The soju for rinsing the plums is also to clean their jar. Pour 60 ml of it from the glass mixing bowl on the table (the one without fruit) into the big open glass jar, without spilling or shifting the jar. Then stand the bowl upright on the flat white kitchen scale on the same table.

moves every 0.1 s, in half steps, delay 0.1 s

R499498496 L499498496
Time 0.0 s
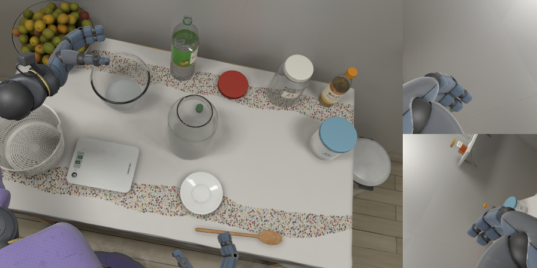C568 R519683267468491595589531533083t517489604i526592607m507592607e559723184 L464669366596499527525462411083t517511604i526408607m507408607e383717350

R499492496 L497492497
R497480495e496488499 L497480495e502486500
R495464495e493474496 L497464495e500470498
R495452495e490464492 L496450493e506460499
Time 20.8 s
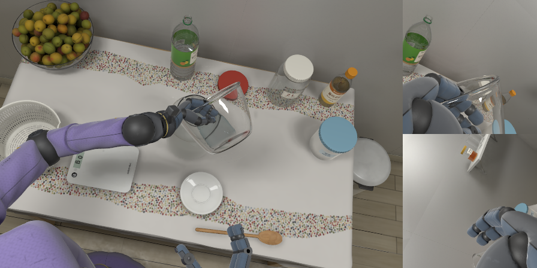C568 R519655267468491595589531533083t517489604i526592607m507592607e554698180 L528716350595527486499457410002t517463603i526446607m507446607e423737332

L499492502493498496500e504494501
L499492502495498497500
L499494502497498497500
L498492500
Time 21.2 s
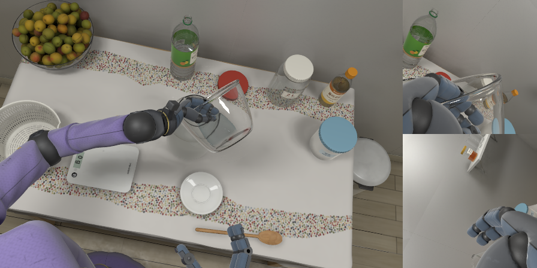C568 R519655267468491595589531533083t517489604i526592607m507592607e553698180 L528717352596525486500452412001t516463603i526446607m507446607e423736332

L498492499
L497492497501500496500
L497492497t503479488m500506499
hold
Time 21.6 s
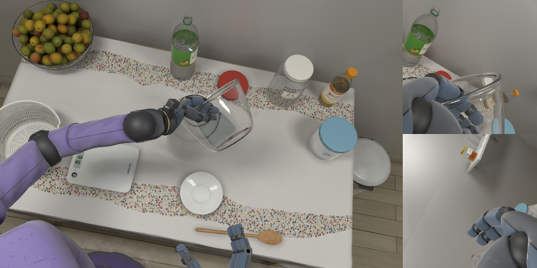C568 R519655267468491595589531533083t517489604i526592607m507592607e553698180 L528717352596524486500451413001t516463603i526446607m507446607e423736332

hold
hold
hold
hold
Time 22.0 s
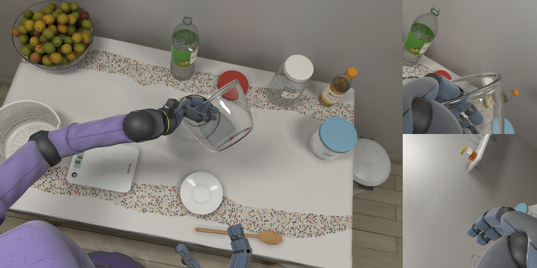C568 R519655267468491595589531533083t517489604i526592607m507592607e553698180 L528716352596524486500450413001t516463603i526446607m507446607e423736332

hold
Lt504479487i500521488
hold
hold
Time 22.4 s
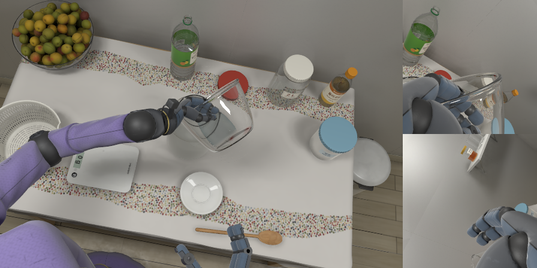C568 R519655267468491595589531533083t517489604i526592607m507592607e553698180 L528716352596524486500450413001t517463602i526446607m507446607e423736331

hold
hold
hold
hold
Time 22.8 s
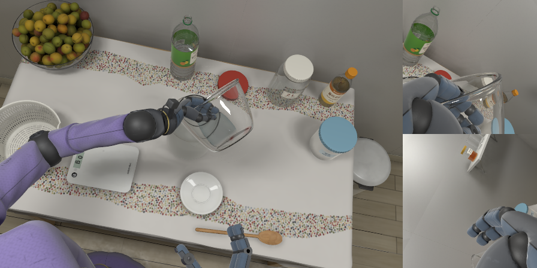C568 R519655267468491595589531533083t517489604i526592607m507592607e554698180 L528716352596524486500450413001t517462602i526446607m507446607e423736332

hold
hold
hold
hold
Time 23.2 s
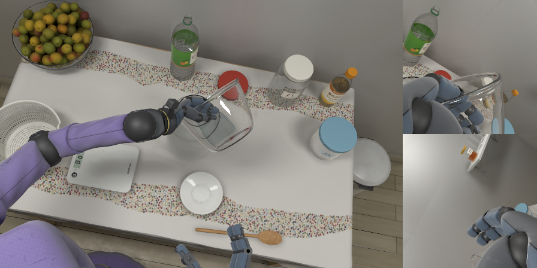C568 R519655267468491595589531533083t517489604i526592607m507592607e554698180 L528716352596524486500450413001t517462602i526446607m507446607e423736332

hold
hold
hold
hold
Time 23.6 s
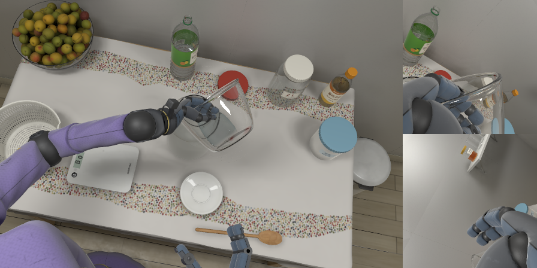C568 R519655267468491595589531533083t517489604i526592607m507592607e554698180 L528716352596524486500450413001t517462602i526446607m507446607e423736332

hold
hold
Lt504479488i500522487
hold
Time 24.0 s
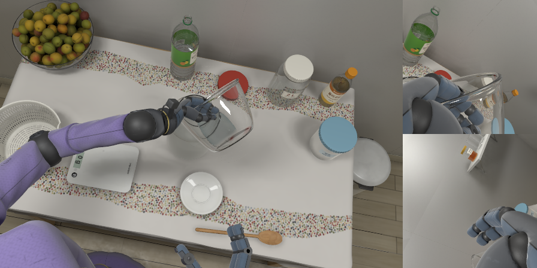C568 R519655267468491595589531533083t517489604i526592607m507592607e554698180 L528716352596524486500450413001t517462602i526446607m507446607e423736332

hold
hold
hold
hold
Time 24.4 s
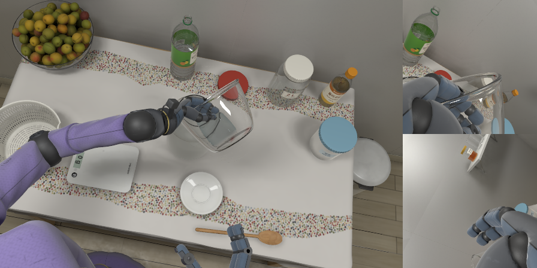C568 R519655267468491595589531533083t517489604i526592607m507592607e554698180 L528716352596524486500450413001t517462602i526446607m507446607e423736332

hold
hold
hold
hold
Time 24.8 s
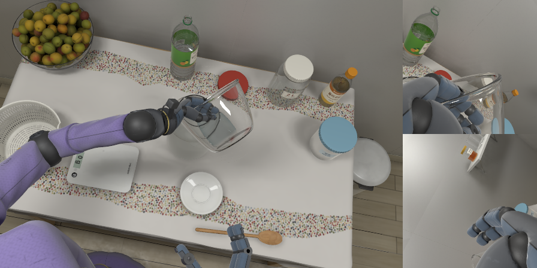C568 R519655267468491595589531533083t517489604i526592607m507592607e554698180 L528716352596524486500450413001t517462602i526446607m507446607e423736332

hold
hold
hold
hold
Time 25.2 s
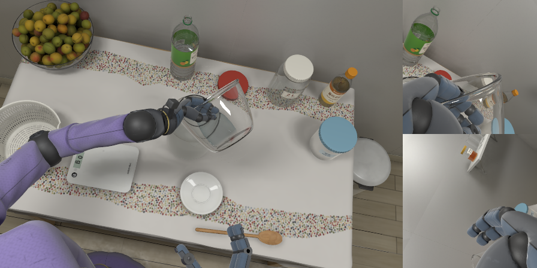C568 R519655267468491595589531533083t517489604i526592607m507592607e554698180 L528716352596524486500450413001t517462602i526446607m507446607e423736332

hold
hold
Lt505480488i500522486
hold
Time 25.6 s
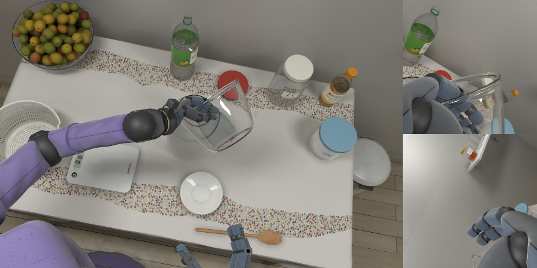C568 R519655267468491595589531533083t517489604i526592607m507592607e554698180 L528716352596524486500450413001t517462602i526446607m507446607e423736332

hold
L495492497501500498500
L496492499497500497500
L494490500495500495500
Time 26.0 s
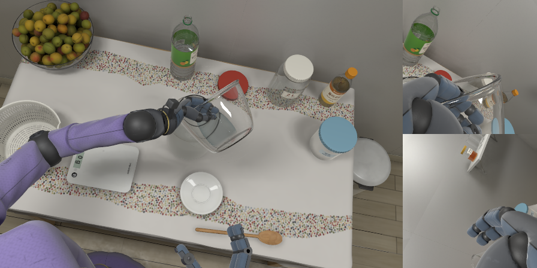C568 R519655267468491595589531533083t517489604i526592607m507592607e554698180 L528716352596524486500450413000t518462602i526446607m507446607e423736332

L494490500492500494500
L492488502490500494500
L492488502490500494500
L493488504490500494500
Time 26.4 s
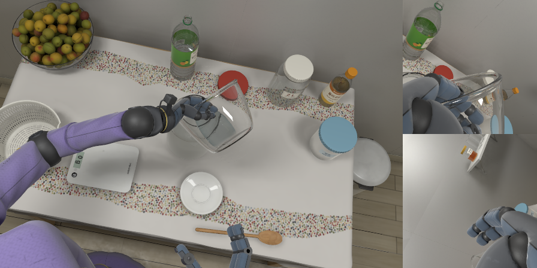C568 R519655267468491595589531533083t517489604i526592607m507592607e554698180 L527716352597521484499444417000t518462602i526446607m507446607e423736331

L495490503490500494500
L495490503492500494500
L497490503495500495500
L496490501495500495500
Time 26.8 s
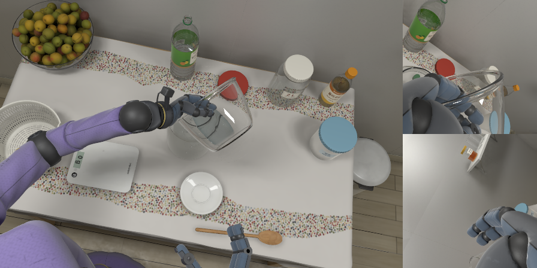C568 R519655267468491595589531533083t517489604i526592607m507592607e553698180 L526715354597517483497438422000t518461602i526446607m507446607e423737331

L498490499
hold
hold
L498492499
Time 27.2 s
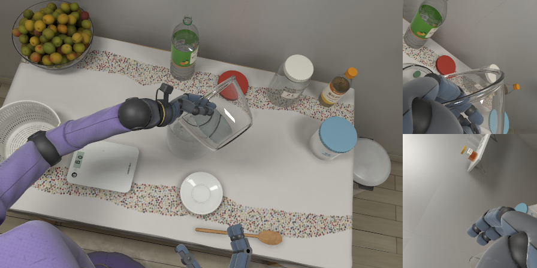C568 R519655267468491595589531533083t517489604i526592607m507592607e553698180 L526715354597516482496435424000t518461602i526446607m507446607e423737332

hold
hold
hold
hold
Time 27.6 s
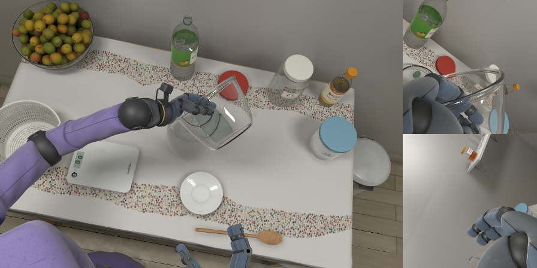C568 R519655267468491595589531533083t517489604i526592607m507592607e554698180 L526714355597516482496435424000t518461602i526446607m507446607e423736332

hold
hold
hold
hold
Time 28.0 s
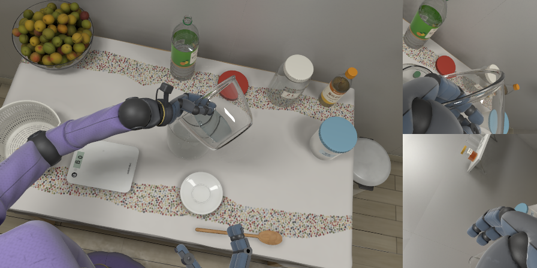C568 R519655267468491595589531533083t517489604i526592607m507592607e554698180 L526714355597516482496435424000t518461602i526446607m507446607e423736332

hold
hold
hold
hold
